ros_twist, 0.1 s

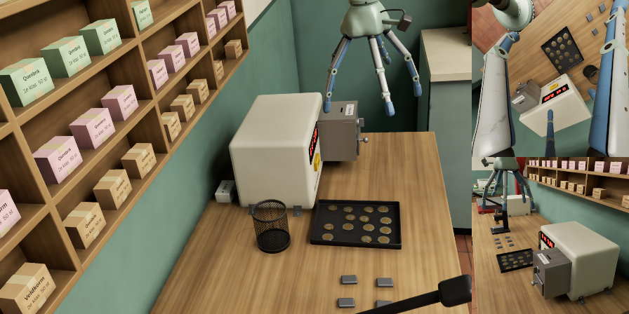R 557 125 312, -1 0 -100, 100 1 -1, 182, tips 0 -100 191, 137 -44 167, 59 81 192, -59 81 192, -137 -44 167. Camera 520 1064 717, 31 -82 -49, -95 -27 -16

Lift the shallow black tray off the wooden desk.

twist: {linear: {x: 0.026, y: 0.051, z: -0.102}, angular: {x: 0.02, y: 0.02, z: -1.70}}
gripper: {position: 0.182}
thumb: {thumb_x: 0.000, thumb_y: 0.000, thumb_z: 0.000}
index: {index_x: 0.000, index_y: 0.000, index_z: 0.000}
middle: {middle_x: 0.000, middle_y: 0.000, middle_z: 0.000}
ring: {ring_x: 0.000, ring_y: 0.000, ring_z: 0.000}
little: {little_x: 0.000, little_y: 0.000, little_z: 0.000}
